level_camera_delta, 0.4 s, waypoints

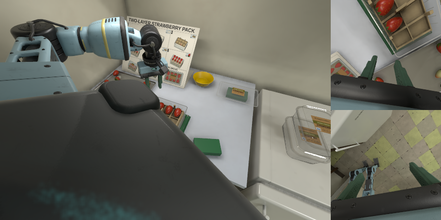R 426 326 -225, 0 100 0, 60 0 -80, 110. L -50 414 491, 0 100 0, -94 0 -33, 42. Base. Head 53 50. Camera 526, 0 76 65, 100 0 0

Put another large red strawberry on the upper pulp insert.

R500500500 L476515566501423499500
